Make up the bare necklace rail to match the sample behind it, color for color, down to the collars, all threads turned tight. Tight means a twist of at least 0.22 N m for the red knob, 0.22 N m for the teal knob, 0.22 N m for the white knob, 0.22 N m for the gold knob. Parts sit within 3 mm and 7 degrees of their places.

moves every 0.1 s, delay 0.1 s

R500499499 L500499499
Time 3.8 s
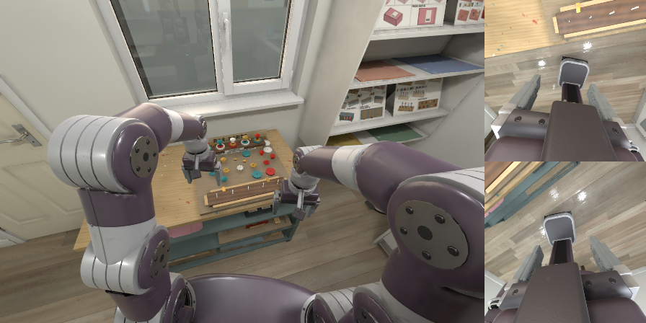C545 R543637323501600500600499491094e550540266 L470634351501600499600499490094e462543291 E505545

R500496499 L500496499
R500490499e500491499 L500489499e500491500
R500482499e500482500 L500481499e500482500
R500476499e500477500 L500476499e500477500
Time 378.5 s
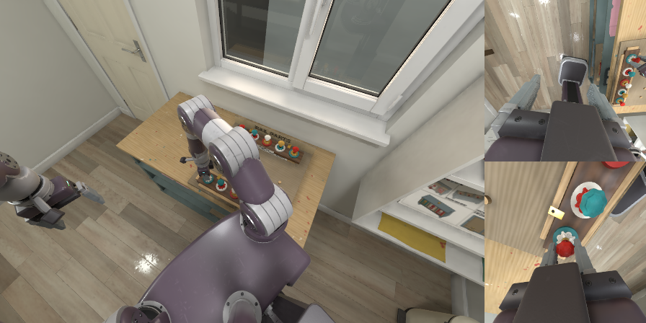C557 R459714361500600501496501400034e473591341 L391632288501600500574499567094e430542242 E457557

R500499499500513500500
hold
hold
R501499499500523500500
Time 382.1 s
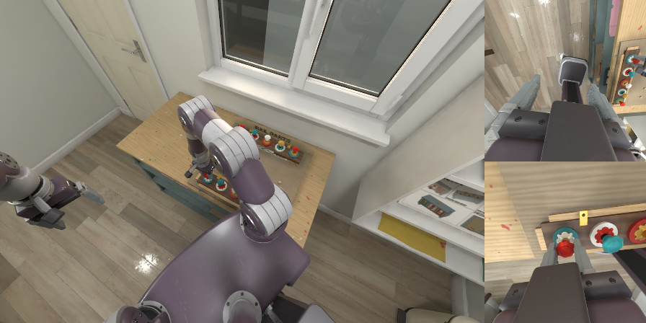C557 R459714361500600500585500447035e473591341 L391632288501600500574499567094e430543242 E457557

R500499499500534500500
hold
hold
hold
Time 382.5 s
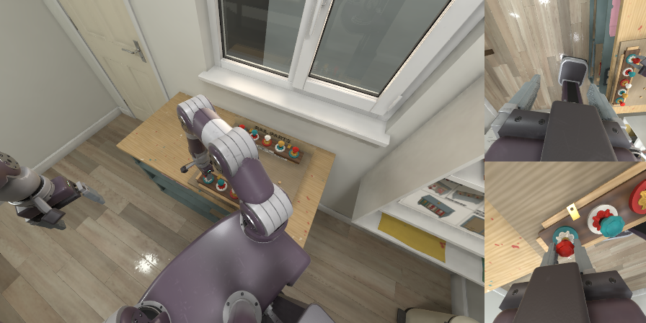C557 R459714361500600500566500425034e473591341 L391633288501600500574499567094e430543242 E457557

R501499500500512500500
R501499500500521500500
R500499499501516501500
R500499499501507501500
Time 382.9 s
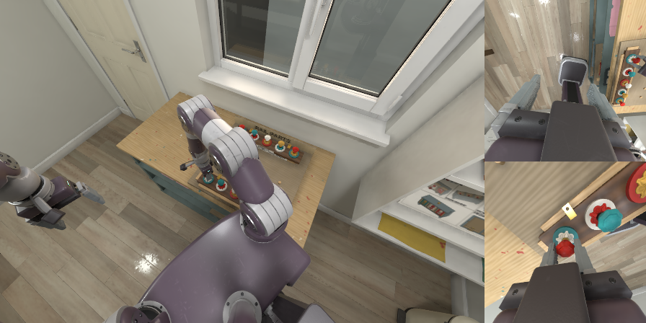C557 R459714361500600500551500414034e473591341 L391633288501600500574499567094e430543242 E457557

R500499499500502500500
hold
hold
R500499499500512500500
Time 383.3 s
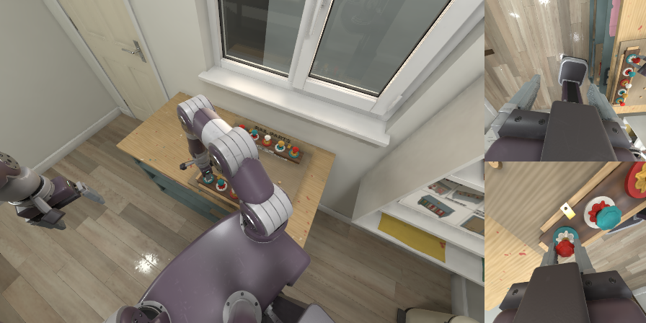C557 R458714361500600501550501413034e473591341 L391633288501600500574499567094e430543242 E457557

R501499499500521500500
R501499499500516500500
R501499499500507500500
hold
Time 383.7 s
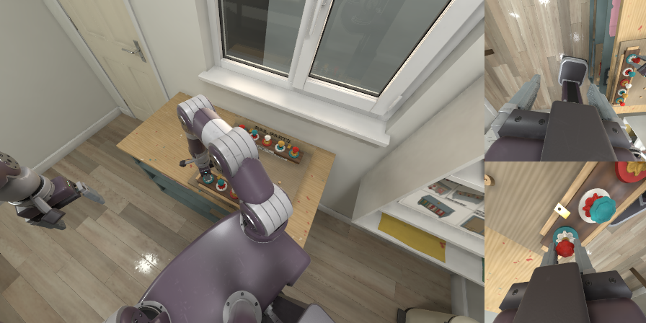C557 R459714361500600501532501405034e473591341 L391633288501600500574499567094e430543242 E457557

hold
R501499499500511500500
R501499499500520500500
R501499499500516500500
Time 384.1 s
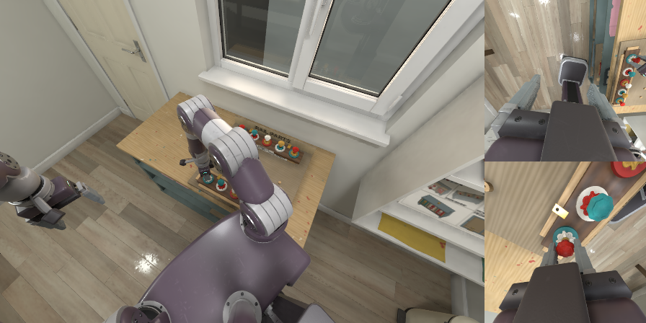C557 R459714361500600501523501403034e473591341 L391633288501600500574499567094e430543241 E457557

R501499499500507500500
hold
hold
R500499499500512500500
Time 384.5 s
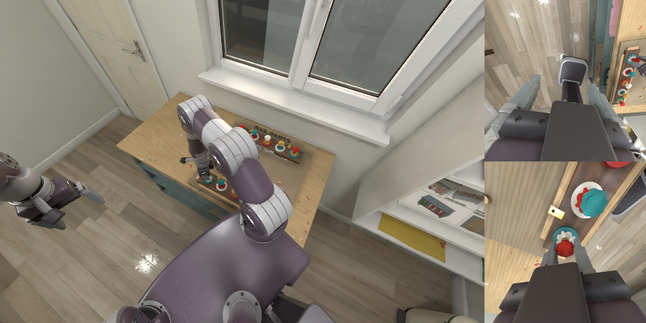C557 R459714361500600501514501401034e473591341 L391633288501600500574499567094e430543241 E457557

R500499499500521500500
R501499499500517500500
hold
hold
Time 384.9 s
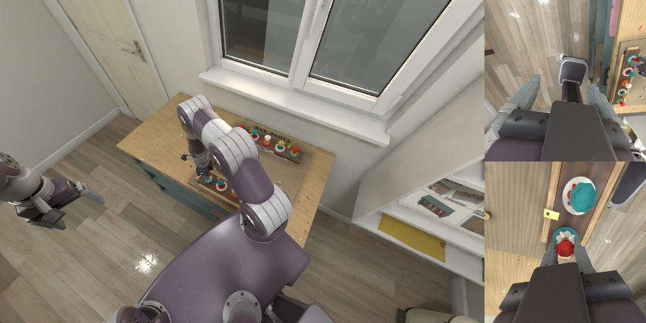C557 R459714361500600500494500400034e473591341 L391633288501600500574499567094e430543241 E457557

R501499499500501500512
hold
hold
hold
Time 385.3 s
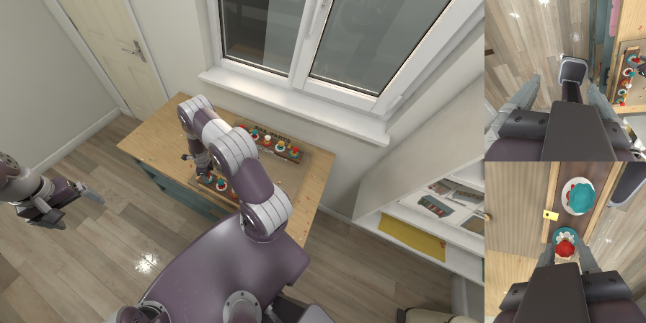C557 R459714361500600500493500400046e473591341 L391633288501600500574499567094e430543242 E457557

hold
hold
R500499499500500500483
hold
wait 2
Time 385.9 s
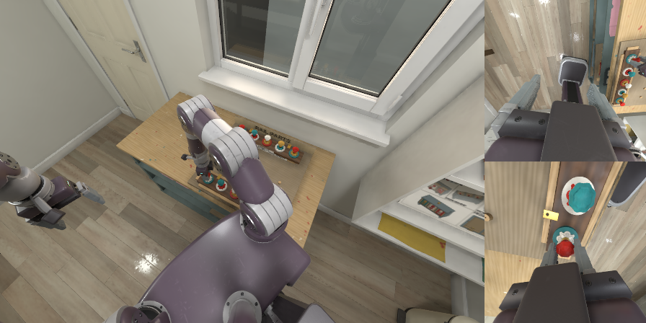C557 R459714361500600500493500400034e473591341 L391633288501600500574499567094e430543242 E457557

R501500499500510501500
R501500499500529501494
R501499499500533500500
R501499499500520500500
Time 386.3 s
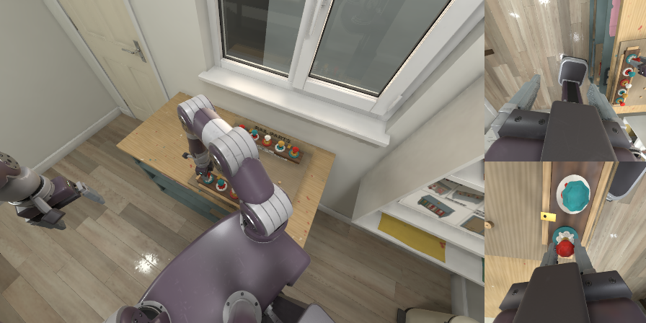C557 R459714361499600501469500405035e473591341 L391633288501600500574499567094e430543242 E457557

R500499499500506500504
hold
hold
R500499499500501500500
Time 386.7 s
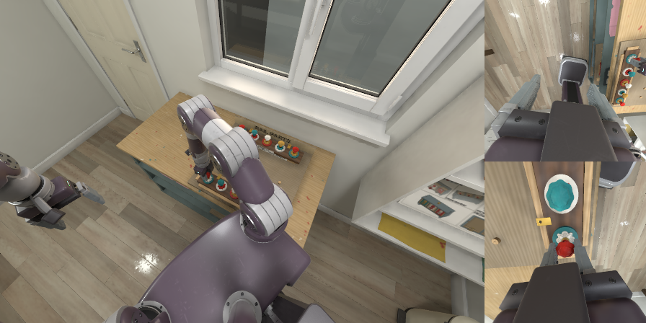C557 R459714361500600501460500408034e473591341 L391632288501600500574499567094e430543242 E457557

hold
hold
R500499499500500500512
hold
hold
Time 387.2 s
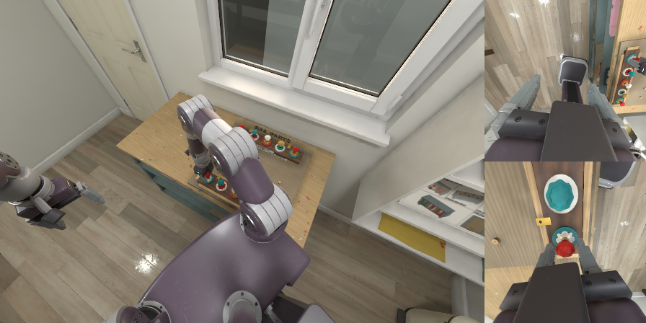C557 R458714361500600500460500408046e473591341 L391633288501600500574499567094e430543242 E457557

hold
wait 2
R501499499500481500500
R501499499500465500500
R501499499500473500500
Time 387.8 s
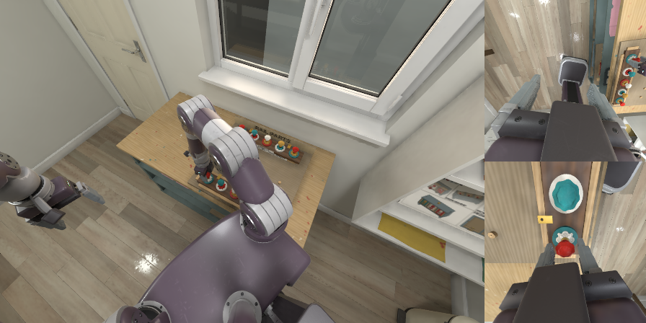C557 R459714361500600500483500401046e473591341 L391633288501600500574499567094e430543242 E457557

R500499500500492500500
R500499500500517500500
R500500499500534500500
R501500499500528500500
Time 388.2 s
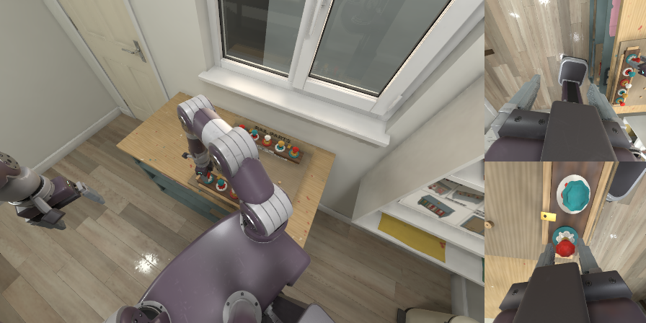C557 R458714361500600500468500405046e473591341 L391633288501600500574499567094e430543242 E457557

R501499499
hold
hold
hold
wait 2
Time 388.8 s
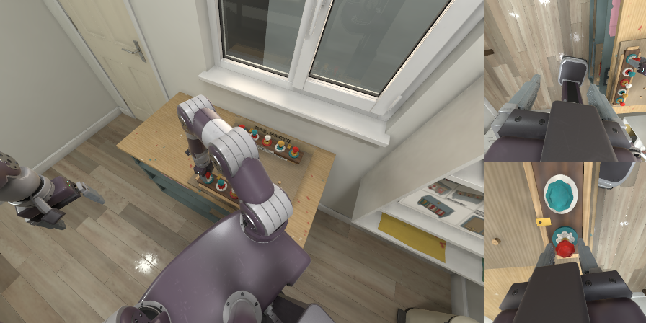C557 R459714361500600500460500409046e473591341 L391633288501600500574499567094e430543242 E457557

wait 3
R500499499500477500500
R500499499501454500500
R501499500501444500500
R501499500500447500500
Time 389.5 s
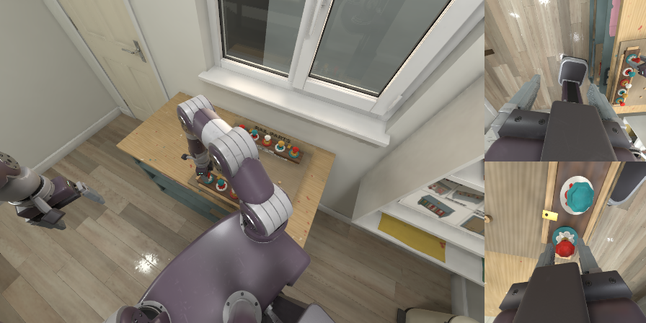C557 R459714361500600501510501401046e473591341 L391633288501600500574499567094e430543242 E457557

R500499499500466500500
R500499499500487500500
hold
R501499500500500500478
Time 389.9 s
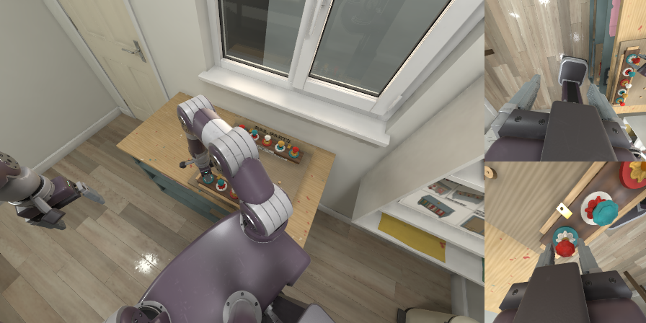C557 R459714361500600501540501408046e473591341 L391633288501600500574499567094e430543242 E457557

hold
hold
hold
R501499499500504500500
R501499499500523500500
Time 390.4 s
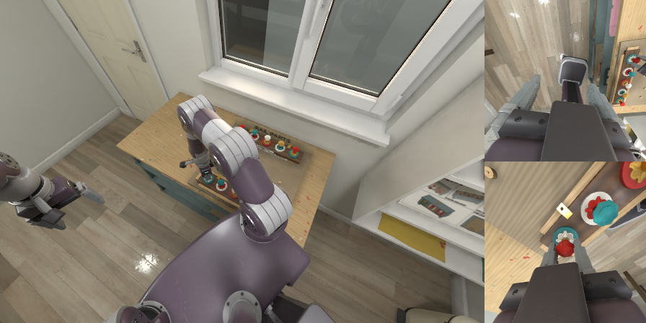C557 R459714361500600501539501408034e473591341 L391633288501600500574499567094e430543242 E457557

R500499499500545500500
R500499499500557501500
R501499499500554501500
R501499499500536500500
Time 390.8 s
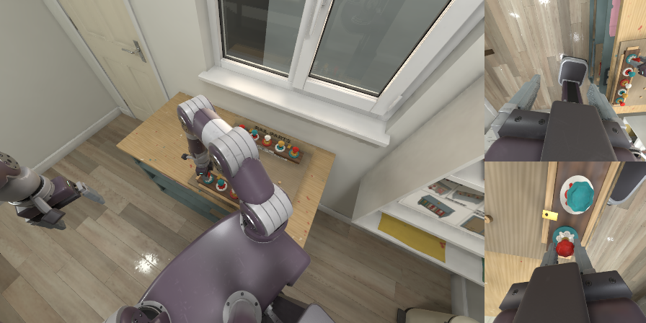C557 R458714361499600501472500404035e473591341 L391633288501600500574499567094e430543241 E457557

hold
R500499499500504500500
hold
hold
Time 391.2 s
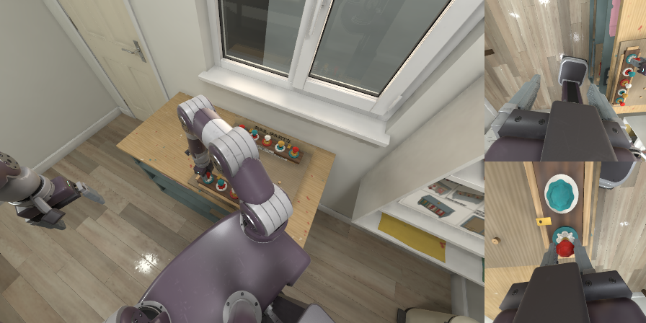C557 R459714361500600500460500408034e473591341 L391633288501600500574499567094e430543241 E457557

R501499499500501500518
hold
hold
hold
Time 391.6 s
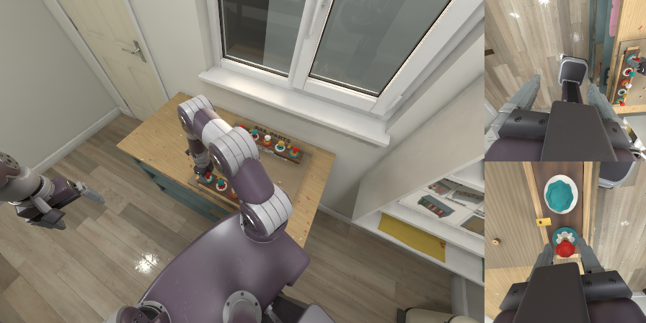C557 R459714361500600500459500409052e473591341 L391633288501600500574499567094e430543242 E457557

R502499498
R512499493500504500500
R524499486500507500500
R535500480500506500500
R539500478500504500500
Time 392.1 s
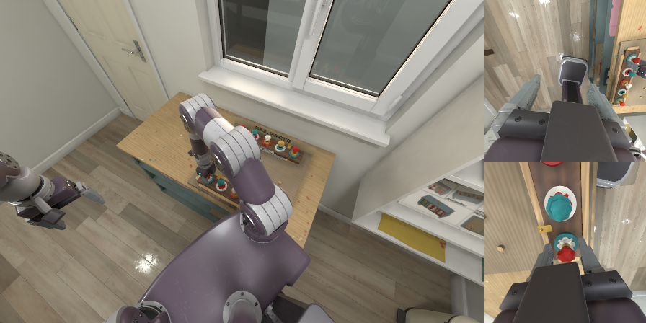C557 R465714357500600501453500412052e477589341 L391633288501600500574499567094e430543241 E457557

R533499481
R522499487
R510499493
hold
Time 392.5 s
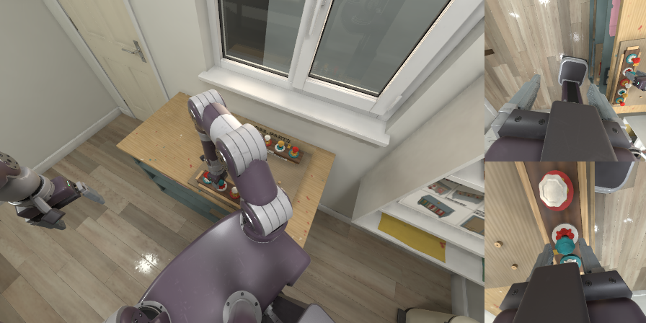C557 R476714351500600501451500413052e480587342 L391632288501600500574499567094e430543242 E457557

hold
hold
hold
R501500499500477500491
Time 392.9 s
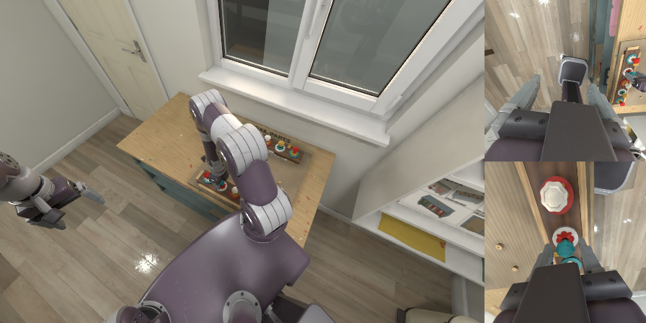C557 R477714350500600500451500413052e481587342 L391633288501600500574499567094e430543242 E457557

R501500500500454500500
R501499500500444500500
R501499499500442500500
R500499498500444500500
